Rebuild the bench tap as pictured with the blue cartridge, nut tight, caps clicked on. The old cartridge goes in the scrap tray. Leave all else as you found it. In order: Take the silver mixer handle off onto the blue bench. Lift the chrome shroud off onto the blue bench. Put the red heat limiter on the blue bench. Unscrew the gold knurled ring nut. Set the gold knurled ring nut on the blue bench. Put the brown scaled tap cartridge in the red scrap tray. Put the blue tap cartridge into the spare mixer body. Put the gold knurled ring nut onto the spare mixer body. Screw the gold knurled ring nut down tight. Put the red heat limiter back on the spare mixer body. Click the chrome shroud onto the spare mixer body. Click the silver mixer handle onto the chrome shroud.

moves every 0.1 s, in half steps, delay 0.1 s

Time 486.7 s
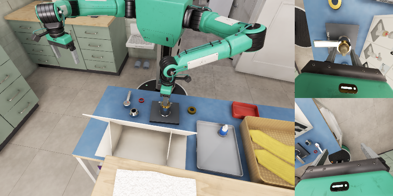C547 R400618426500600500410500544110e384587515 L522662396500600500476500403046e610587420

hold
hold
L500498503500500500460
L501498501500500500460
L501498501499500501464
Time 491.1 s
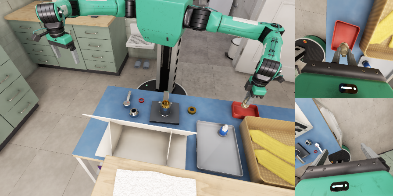C547 R400618426500600500410500544110e384587515 L629666398500600500481500402022e673613480

L500516503
L500538503
L499554504
L497554503
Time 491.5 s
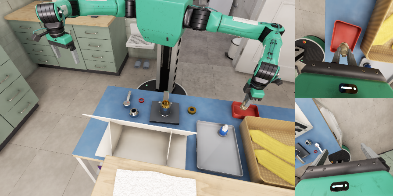C547 R400618426500600500410500544110e384587515 L629671398500600500481500402022e673613480

L500542503
L500524503
hold
L499504501
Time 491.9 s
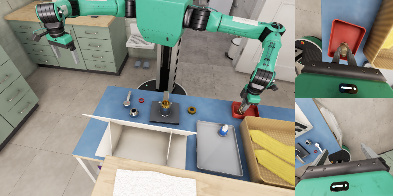C547 R400618426500600500410500544110e384587514 L629679398500600500482500402022e673612480

hold
hold
L500504503500500500516
hold
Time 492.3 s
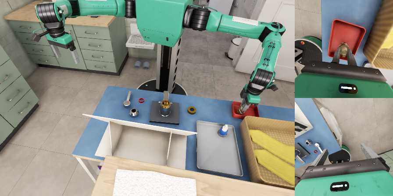C547 R400618426500600500410500544110e385587514 L629679398500600500482500402022e673612479

hold
hold
L497494503
hold
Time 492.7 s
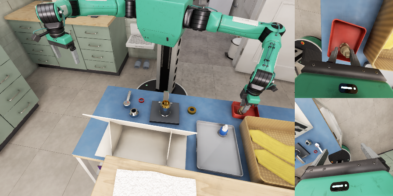C547 R400618426500600500410500544110e385587514 L629680398500600500482500402038e673612479

hold
hold
L500478503500500500508
L499458501
L496440499e497506495
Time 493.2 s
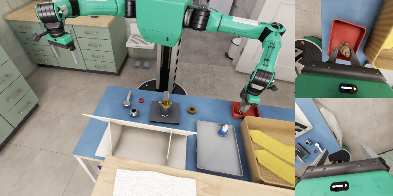C547 R400618426500600500410500544110e384587515 L629678398500600500482500402047e673612480

L490430491
L468438469
L446456449500500500500
L430472435
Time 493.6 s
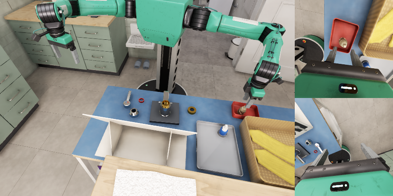C547 R401618426500600500410500544110e384587515 L626666395500600500482500402046e672611476

L424484429
L422492428
L423496427
L426504429e430464414
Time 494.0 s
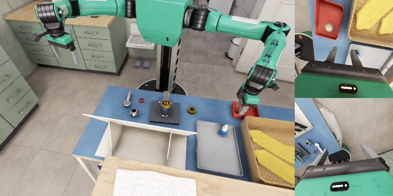C547 R400618426500600500410500544110e384587514 L610662380500600501481501402046e662602457

L431510436e432466426
L447514451
L466518469
L485516487
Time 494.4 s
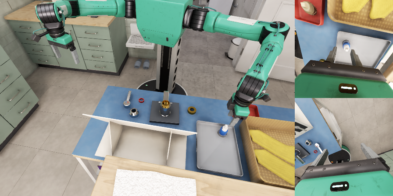C547 R400618426500600500410500544110e384587515 L596664366500600501482501402046e648595442

L494510498
L499506501
L499502501
hold
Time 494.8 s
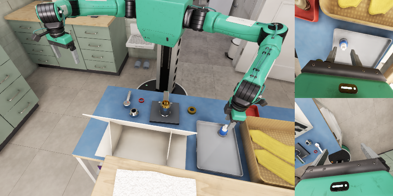C547 R401618426500600500410500544110e384587515 L593668364500600501482501402046e646596440

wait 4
L500498503
hold
hold
hold
L498512506499502499500
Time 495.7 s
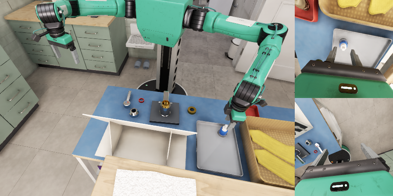C547 R400618426500600500410500544110e384587515 L593668364500600500481500402046e646596440

L496528507
L496538507
L497538503
L499530501
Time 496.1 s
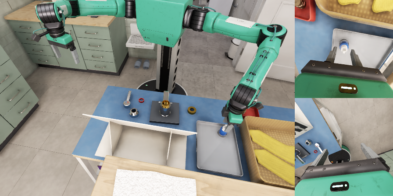C547 R400618426500600500410500544110e384587515 L593675365500600500481500402046e646597439

L499516501
L499504504
hold
L500498503
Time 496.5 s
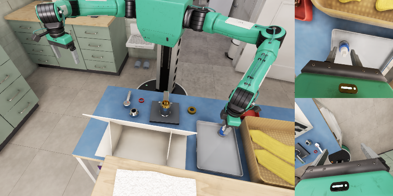C547 R400618426500600500410500544110e384587515 L593678365500600500481500402046e645599439

hold
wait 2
L499496501500500500460
L499496501500500500460
L499498501500500500460
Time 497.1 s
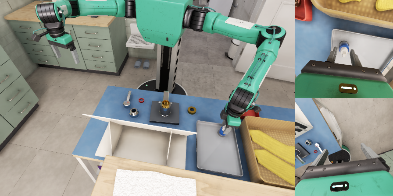C547 R400618426500600500410500544110e384587515 L593678364500600500481500402032e645599439

L499498501500500500477
hold
hold
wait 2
L499482504
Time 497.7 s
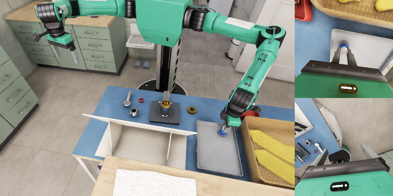C547 R400618426500600500410500544110e384587515 L593678364500600500481500402022e645599438

L497464503500502500500
L489446506500508500500e499482501
L478440513500516500500e496478499
L461446519500526500500
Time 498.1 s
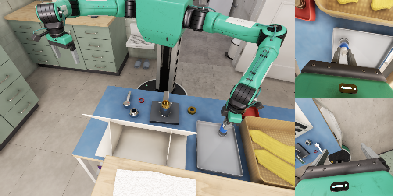C547 R401618426500600500410500544110e384587515 L591671365500600500477500403022e645597439

L450456523500534500500
L442466526500536500500
L441472528500536500500
L439474529500536500500
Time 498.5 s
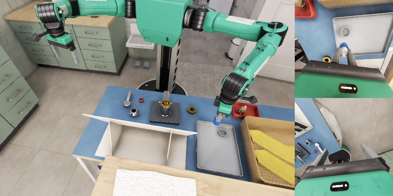C547 R400618426500600500410500544110e384587515 L581662370500600500454500411022e644594438

L439476529500536500500e473482482
L438478528500538500500
L438480528501538501500
L438480531501536501500
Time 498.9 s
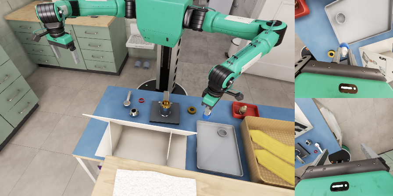C547 R400618426500600500410500544110e384587515 L568658376500600499431500428022e640591436

L439482529500536500500
L438480528500536500500
L437480529500536500500
L438480531500538500500e460482478
